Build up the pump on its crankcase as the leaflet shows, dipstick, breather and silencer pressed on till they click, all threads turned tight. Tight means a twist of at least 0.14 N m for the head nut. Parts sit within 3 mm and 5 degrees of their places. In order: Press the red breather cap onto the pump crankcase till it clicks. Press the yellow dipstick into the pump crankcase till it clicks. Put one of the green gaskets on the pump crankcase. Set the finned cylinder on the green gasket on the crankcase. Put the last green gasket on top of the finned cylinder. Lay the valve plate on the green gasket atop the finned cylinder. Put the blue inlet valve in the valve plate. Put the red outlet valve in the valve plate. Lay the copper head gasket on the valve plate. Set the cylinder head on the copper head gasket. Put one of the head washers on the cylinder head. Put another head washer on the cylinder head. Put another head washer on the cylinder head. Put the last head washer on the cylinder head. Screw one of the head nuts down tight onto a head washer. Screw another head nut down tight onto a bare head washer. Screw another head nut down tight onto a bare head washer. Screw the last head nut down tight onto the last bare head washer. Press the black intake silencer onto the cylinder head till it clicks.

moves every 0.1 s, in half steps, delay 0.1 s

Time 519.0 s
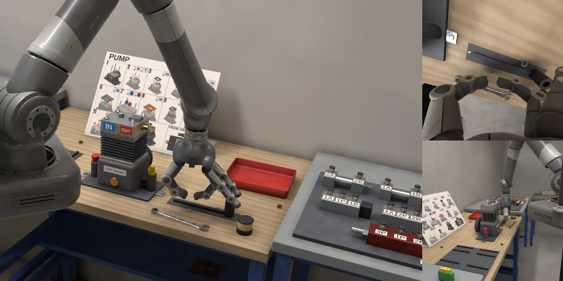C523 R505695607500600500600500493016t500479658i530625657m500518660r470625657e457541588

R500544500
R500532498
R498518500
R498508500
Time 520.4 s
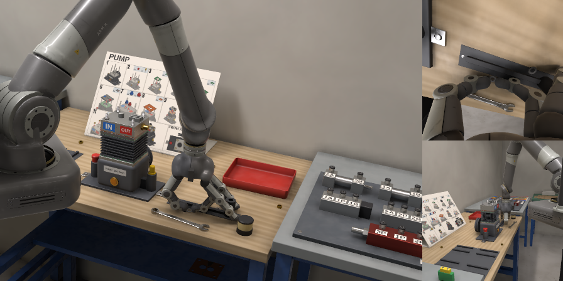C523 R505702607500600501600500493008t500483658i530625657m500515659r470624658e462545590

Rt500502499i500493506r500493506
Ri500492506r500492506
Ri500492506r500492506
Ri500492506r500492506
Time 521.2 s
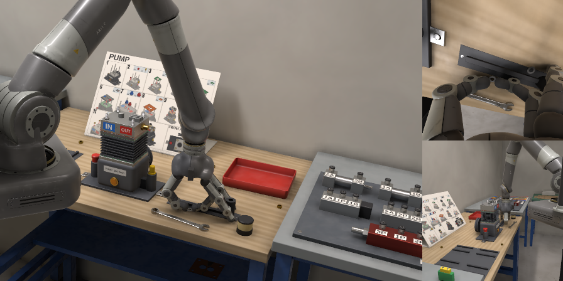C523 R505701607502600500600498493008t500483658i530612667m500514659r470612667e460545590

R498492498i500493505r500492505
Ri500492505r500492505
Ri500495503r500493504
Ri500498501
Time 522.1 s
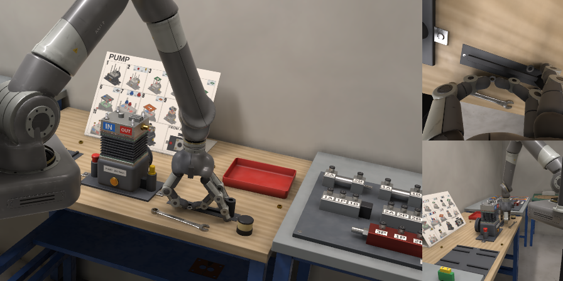C523 R505700607501600500600499493007t500483658i530604671m500514659r470604672e460544590

hold
R498488500
R498468500m500495497
R498438500
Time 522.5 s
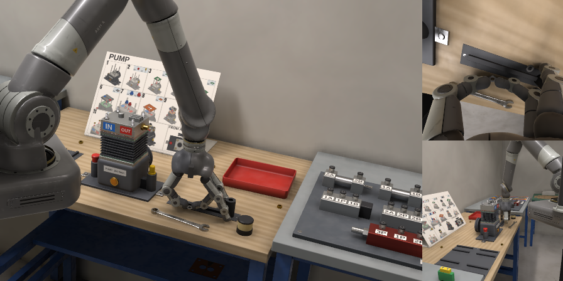C523 R505698607501600500600499493007t500484658i530601673m500514660r470601673e458542589

R494412503
R481398510500504500500
R467394515500506500500
R452398523498510502500
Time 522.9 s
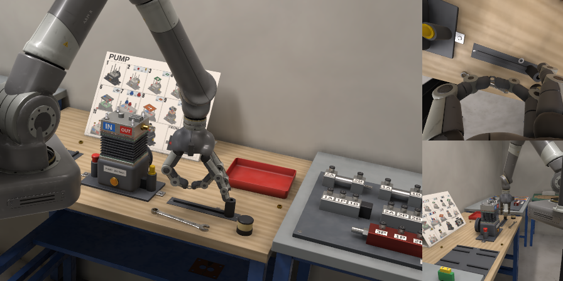C523 R502679608501600501600499491007t500483658i530600674m500514660r470601673e444530580

R440400530498512502500
R433402532498512502500
R429404533498512502500
R427410535498514502500
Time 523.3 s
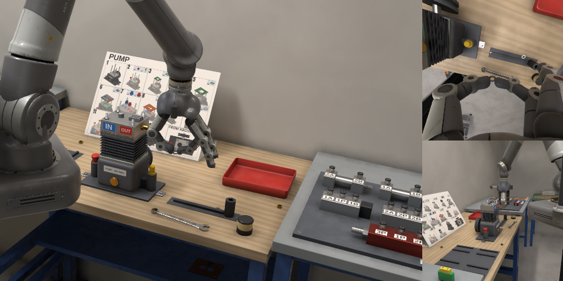C523 R489657614500600500598500483007t500483658i530600674m500514660r470601673e428522566

R423418537498514500500
R417434540500516500500
R415456540500516502500
R429486533498512502500
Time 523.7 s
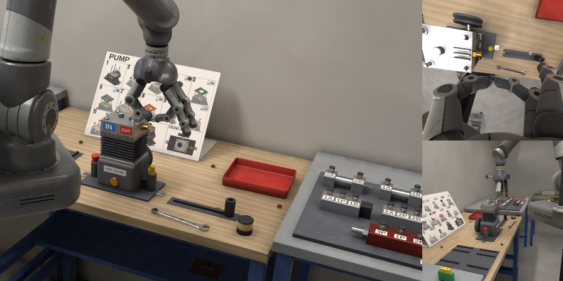C523 R472640622501600501596499471007t500483658i530600674m500514660r470601673e420518554

R448510525498508502500
R471520515500506502500
R490520505
R498512500
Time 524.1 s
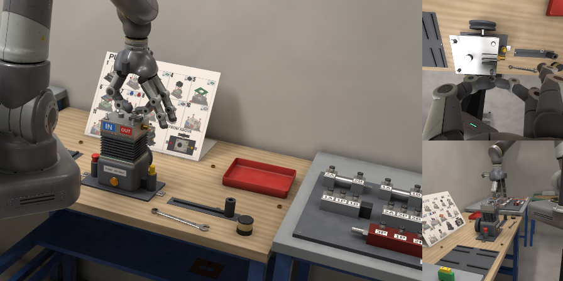C523 R462642627500600500594499465007t500483658i530600674m500514660r470601673e420519556

R500504500
hold
hold
hold
hold
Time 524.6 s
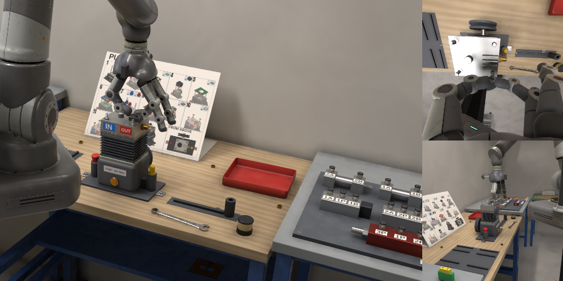C523 R462643627500600500594500466007t500483658i530600674m500514660r470601673e420519556

hold
R500506500
R502512500
R502518502
R502520500
R500518500
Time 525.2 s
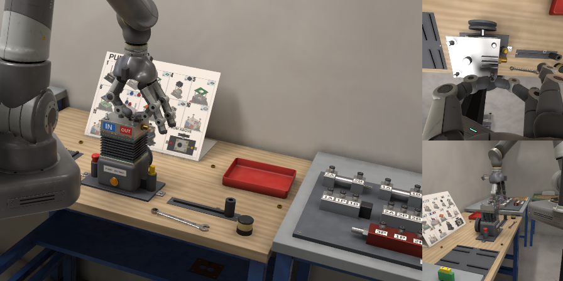C523 R462646627500600500594500466006t500484658i530600674m500513659r470601673e420519559

R500512500
hold
R500502500
hold
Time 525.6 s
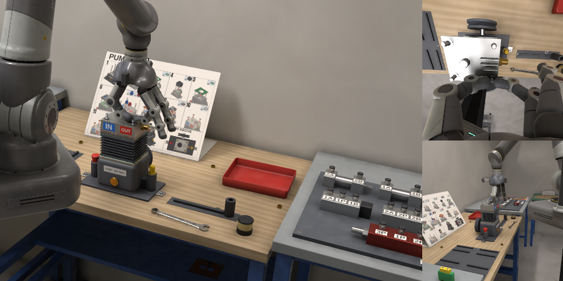C523 R462648627500600500594500466005t500484658i530600674m500513659r470601673e421519560

hold
Rm500498500
Rt500501500m500499500
Rt500499500m500501500
Rt500497500m500502500
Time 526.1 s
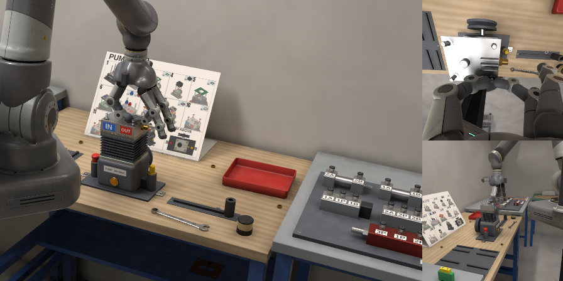C523 R462648627500600500594500466006t500484658i530600674m500513659r470601673e421519560

Rt500496500m500504500
Rt500495500m500505500
Rt500496500i500512493m500504500r500512493
Ri500516490m500503501r500518489
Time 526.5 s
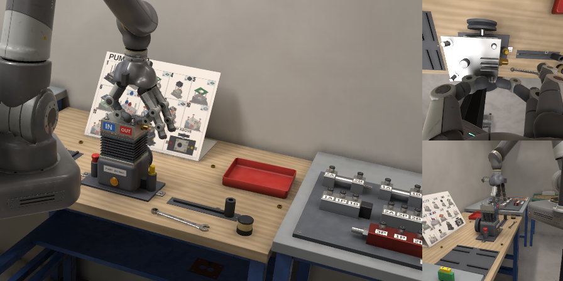C523 R462648627500600500594500466015t500479658i530603673m500518659r470603672e421519560

Ri500516489m500502501r500518488
Ri500513490r500512491
Ri500509492r500507494
Ri500506495m500501500
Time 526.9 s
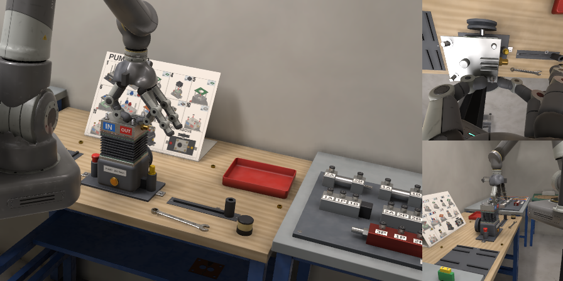C523 R462648627500600500594500466018t500478658i530621660m500519660r470622659e421519560

Rr500502498
hold
Rr500501499
R500496500t500496500m500504500
R502484500t500487501m500512500
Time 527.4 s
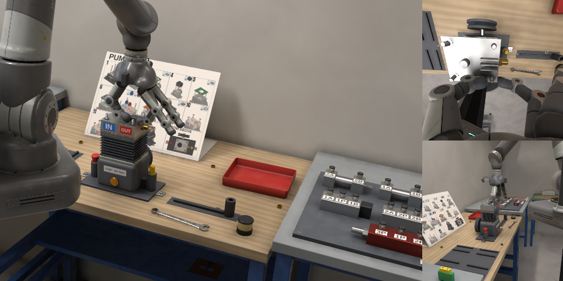C523 R462648627500600500594500466020t500477658i530624657m500521660r470624657e421519560

R508472497500504500500m500512500
R525462490500520500500
R548462479500538500500t500496500
R576488471498556500500t500498499
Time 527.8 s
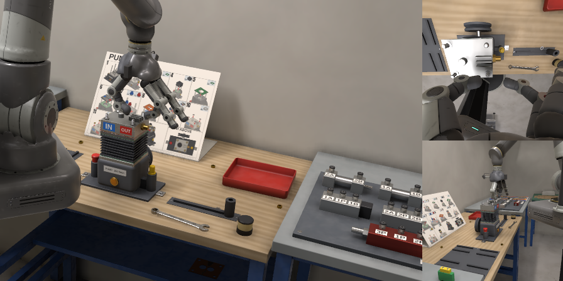C523 R468641625500600500588500452043t500466658i530624657m500532660r470624657e421519556

R593518465498568498500
R597550463498572498500
R593570463498572498500e535522577
R589580464498568498500e542532588
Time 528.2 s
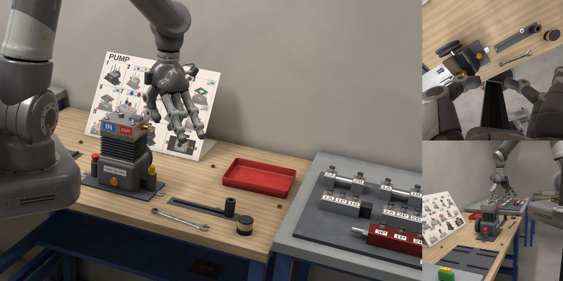C523 R488650617500600498550499414044t500465658i530624657m500533660r470625657e427522568

R589584468498566496500
R589588466498566496500
R587586466498566498500
R583586466498562498500
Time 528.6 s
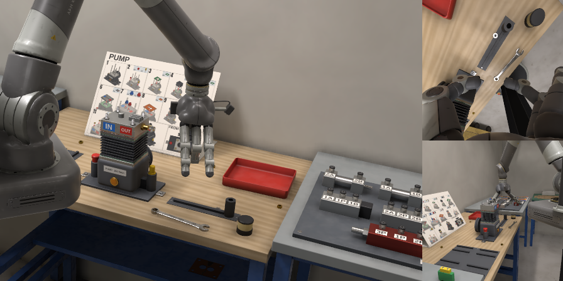C523 R508669610499600496502496400044t500465658i530624657m500533660r470625657e441533587

R576586471500556498500
R558582477500544498500
R539572484500530498500
R520554494500514498500
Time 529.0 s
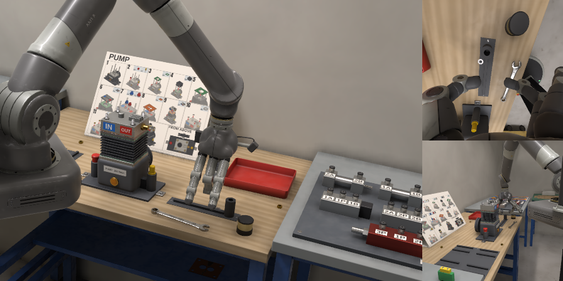C523 R521686604497600495468495405044t500465658i530624657m500533660r470625657e455547597

R506534499500504498500
R500516500
hold
hold
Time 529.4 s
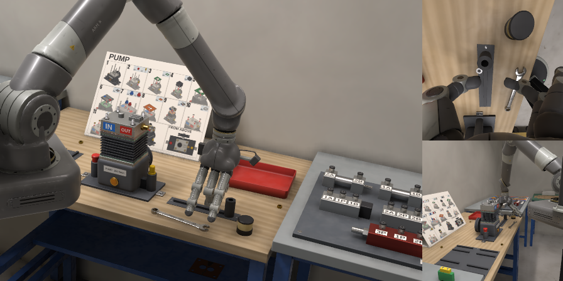C523 R522691604498600495466495406044t500465658i530624657m500533660r470625657e457549599

hold
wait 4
R500514500
R500530500
R500538500
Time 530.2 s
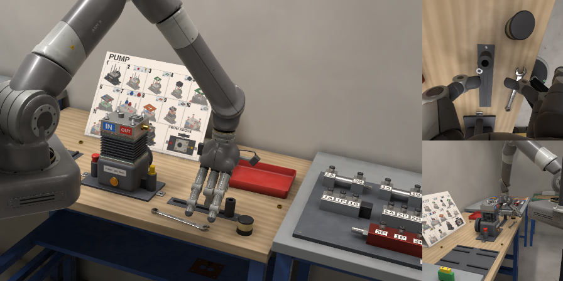C523 R522693604498600495466495406044t500465658i530624657m500533660r470625657e458551600

R498538500502500498500
R498530500
R500518500
R500508502
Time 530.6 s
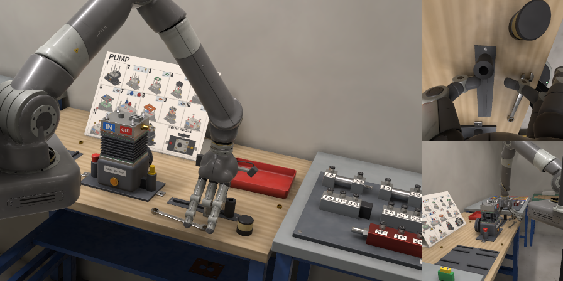C523 R522700604499600496466496406044t500465658i530624657m500533660r470625657e461555601

R500504504
R501502508
R503502512t500500501
R505504514
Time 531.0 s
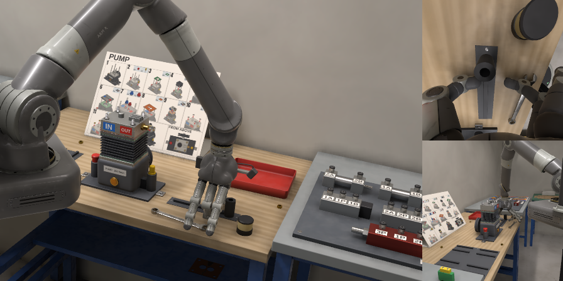C523 R522701606499600496466496406044t500465657i530624657m500533660r470625657e461555602

R505504514
R503504512
R501502510
Rt500498502
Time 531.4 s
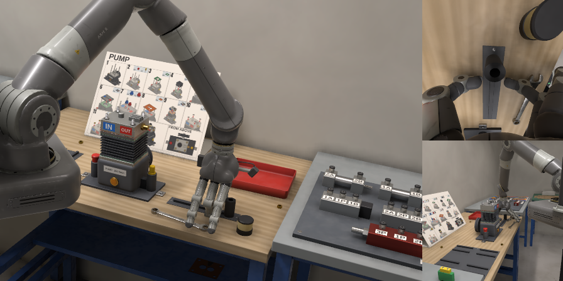C523 R523701609499600496466496406043t500467657i530624657m500533660r470625657e461556603

hold
Rt500498502
hold
Rt500498501
hold
Rt500498501
hold
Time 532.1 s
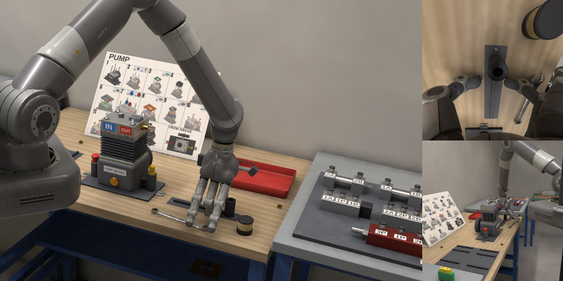C523 R523701609499600496466496406044t500465658i530624657m500533660r470625657e461556603

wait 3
R500492500498496500500t500505501m500495500
R500478502498486500500t500513500m500488500
R502460504500464500500m500488500
R503450506502444502500t500502499m500497499
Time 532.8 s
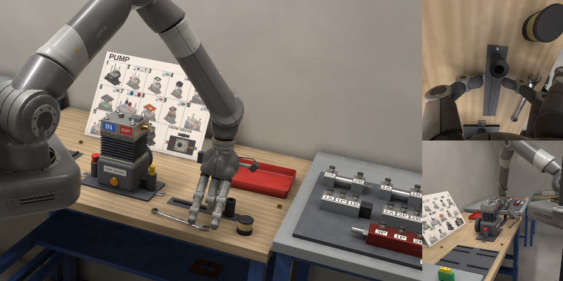C523 R523697610500600496479496402026t500474658i530624657m500523660r470625657e459553601

R505454508502430502500t500508495i500495504m500487493r500495504
R505464510502422500500t500500499i500501500m500497500r500501500
R505478512502420500500t500501501
R505488510502420502500t500498501m500502502r500502498
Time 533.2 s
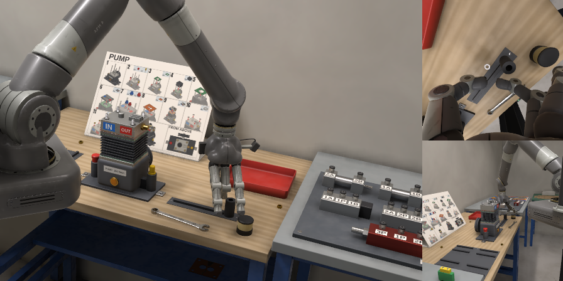C523 R524689612502600497536497407018t500477657i530623658m500518659r470624657e460546593

R505496510500420502500t500508497i500497503m500486494r500496504
R507500509500420502500t500502500i500501500m500501501r500501500
R505506510502422502500
R505512510502426502500
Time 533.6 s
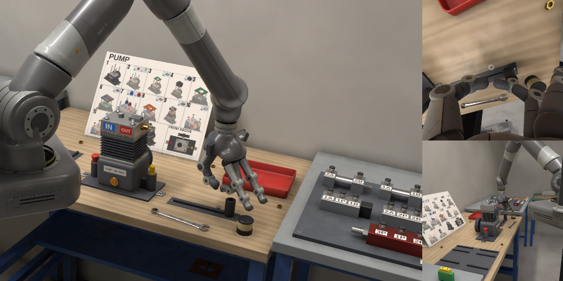C523 R525689614501600499583498444013t500480657i530624658m500516659r470624658e465546588

R503516508500444502500
R502514504500464502500
R500508502502484500500
hold
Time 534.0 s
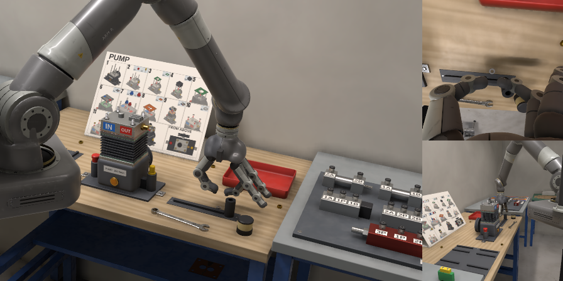C523 R526691615501600500596499472017t500479657i530623658m500519660r470623658e468547585

R500500500500500500500
hold
hold
hold
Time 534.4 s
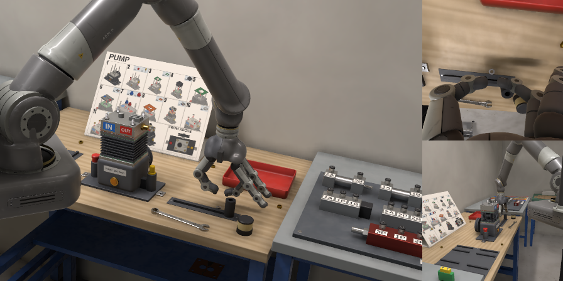C523 R526691615501600500596499472017t500479657i530623658m500519660r470623658e468547585

R498500500
hold
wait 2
R500506500
R500514500
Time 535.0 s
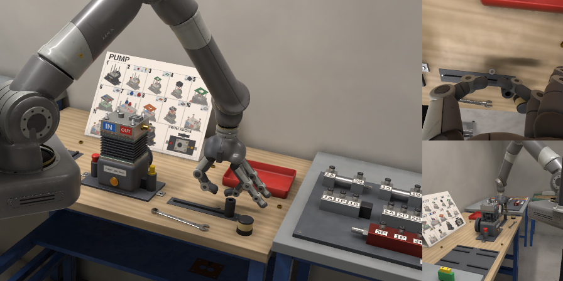C523 R526692615501600500596499472017t500479657i530623658m500519660r470623658e468547586

R500526500
R500534500500500502500
R498536498
R500534498
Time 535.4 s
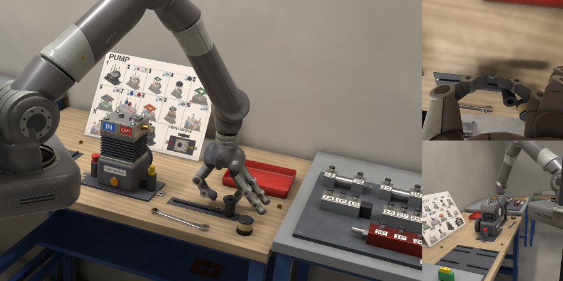C523 R526699615499600499596500472017t500479657i530623658m500519660r470623658e472552587

R500524500
R500514500
hold
hold
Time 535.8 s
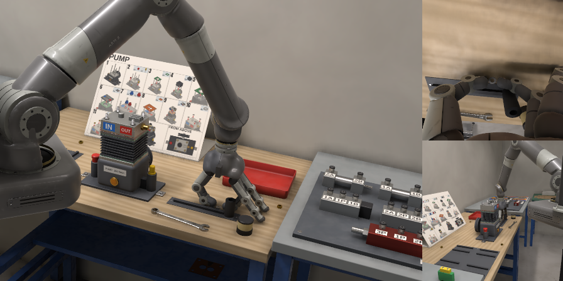C523 R526702615500600500596500472016t500479657i530623658m500519660r470623658e473554588

Rt500503500m500496500
Rt500504500
Rm500495500
Rt500504500m500496500
Rm500496501
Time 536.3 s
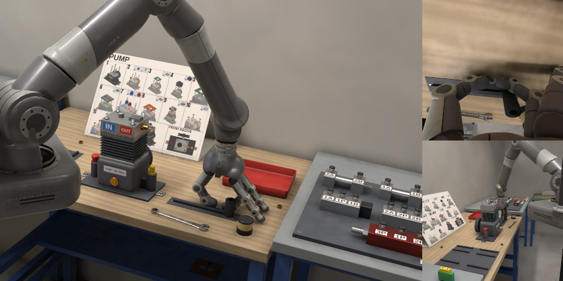C523 R526702615500600500596500472009t500482657i530623658m500514660r470623658e473554588

Rt500499500m500499500r500501499
Rt500500499i500499501m500497498r500499501
Rt500501498i500495504m500496497r500495504
Rt500503499i500492506m500496498r500492506
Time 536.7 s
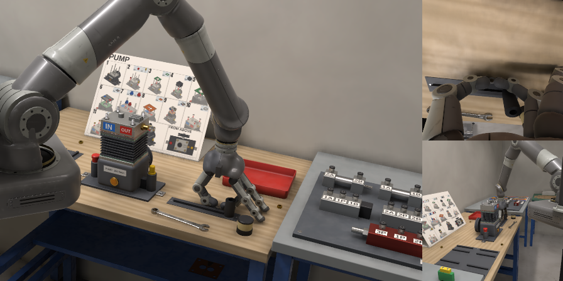C523 R526702615500600500596500472007t500483657i530623659m500513659r470622659e473554588

Ri500492506r500492506
Ri500492506r500492506
Ri500492506r500492506
hold
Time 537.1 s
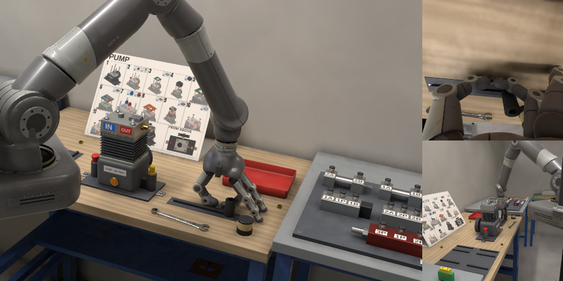C523 R526702615501600499596499472005t500483657i530617664m500512659r470617664e473553589

Ri500492505m500496499r500492505
R496500500i500492505r500492505
R496496500
R496494500502500504500t500503499i500492505m500496498r500492505
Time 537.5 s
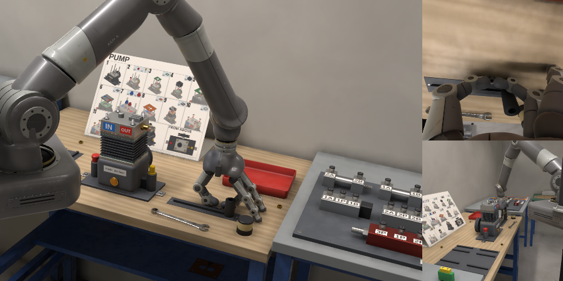C523 R526701615502600499596498472005t500483658i530612667m500512660r470612667e472553589

R498494498i500492505r500492505
R500496498i500492505r500492505
Ri500493504r500493504
hold
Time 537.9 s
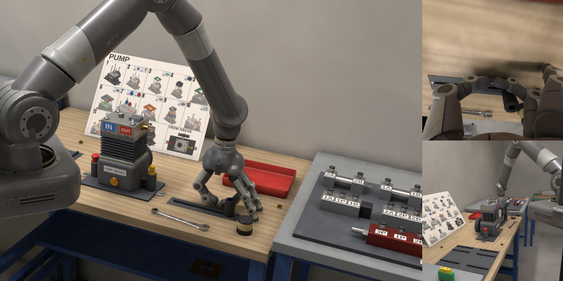C523 R526700615501600500596499472005t500484658i530605671m500512660r470605671e472552588

R498502500
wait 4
R498496500
R498486500
R498462500
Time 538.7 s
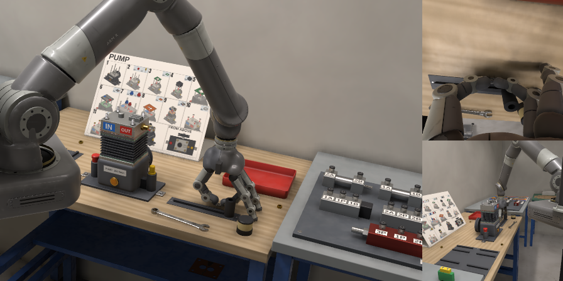C523 R525699615501600500596499472005t500484658i530602673m500512660r470602673e471551587

R496436502
R483414510
R465406517
R442406529498502500500
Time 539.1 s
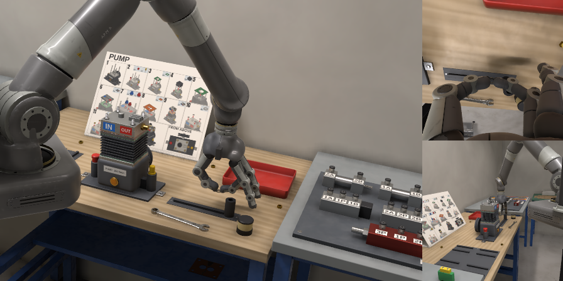C523 R523684616500600501596500472005t500484658i530601674m500512660r470601673e462541583

R427410537498504500500
R419416542
R416418542500502502500
R416418542
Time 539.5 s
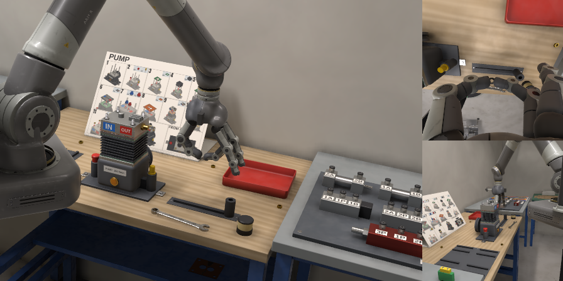C523 R507664624501600501595499470005t500484658i530600674m500512660r470601674e445530578

R416418544498504502500
R414420546
R412426544498502502500
R410438545500502502500
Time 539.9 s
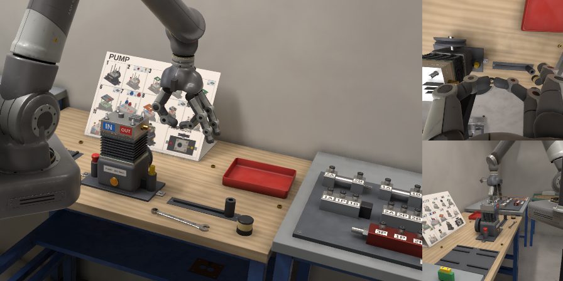C523 R488647633501600500595499468005t500484658i530600674m500512660r470601674e431523570

R412456546500504502500
R427486539
R446510529
R471522515
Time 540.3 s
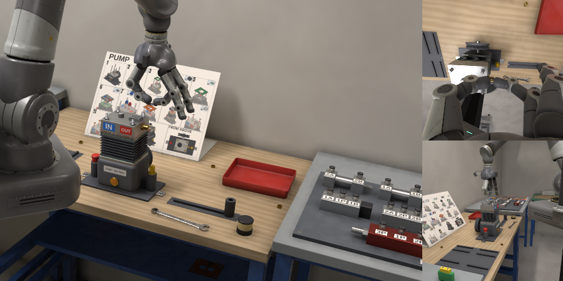C523 R471640642500600500594500466005t500484658i530600674m500512660r470601674e426522568

R488522505
R498514500
hold
hold
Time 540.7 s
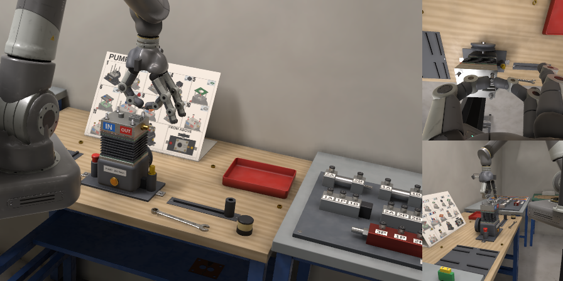C523 R468643643500600500594500466005t500484658i530600674m500512660r470601674e427522570

hold
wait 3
R500506500
R500512500500502498500
R500516500
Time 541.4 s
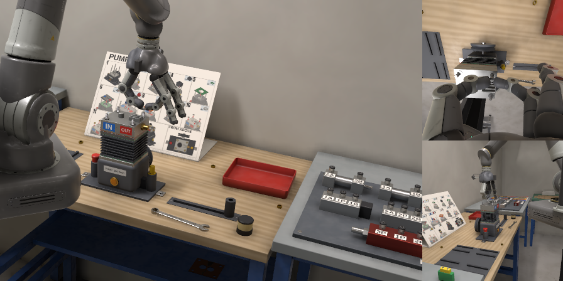C523 R468645643500600500594500466005t500484658i530600674m500512660r470601674e427523570

R500518498
R502516498
R502512500
R500506500
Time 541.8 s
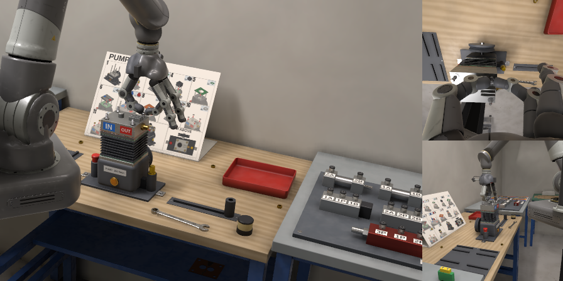C523 R469648643500600500594500465005t500484658i530600674m500512660r470601674e428523572

hold
hold
hold
Rt500502499m500498499
Rt500501500m500499500
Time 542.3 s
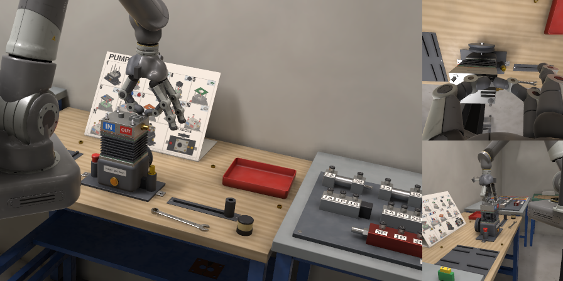C523 R468648643501600500594500465005t500484658i530600674m500512660r470601674e428523572

Rt500498500m500502500
Rt500497500m500503500
Rt500495500m500505500
Rt500495500i500507496m500507500r500507496
